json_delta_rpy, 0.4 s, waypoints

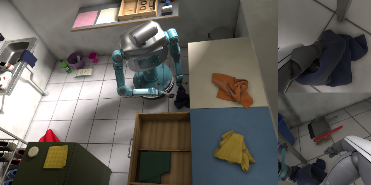R 343 86 371, -62 47 -63, 76 54 -36, 96, tips 15 -12 123, 21 103 125, 4 106 126. L 277 210 143, 62 -45 -64, 53 -36 77, 0, tips 54 -100 78, 23 -47 56, 5 -46 55. Base. Camera 1558 -125 2121, -61 -3 -79, 26 94 -24

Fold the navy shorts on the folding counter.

{"right": {"position": {"x": 0.2, "y": -0.8, "z": -0.9}, "rotation": {"roll": -0.1, "pitch": -0.2, "yaw": -0.3}, "thumb": {"thumb_x": 0.6, "thumb_y": -0.2, "thumb_z": 0.5}, "index": {"index_x": 0.0, "index_y": 2.2, "index_z": -0.8}, "middle": {"middle_x": 0.0, "middle_y": 0.2, "middle_z": 0.0}}, "left": {"position": {"x": 9.6, "y": -2.7, "z": 50.0}, "rotation": {"roll": 0.0, "pitch": -0.3, "yaw": 0.5}, "thumb": {"thumb_x": 0.3, "thumb_y": 0.3, "thumb_z": -0.2}, "index": {"index_x": 0.1, "index_y": -3.3, "index_z": -1.0}, "middle": {"middle_x": 0.0, "middle_y": -3.0, "middle_z": -2.7}}, "base": {"forward": 0.3, "left": -0.1, "turn_left": 0.0}}
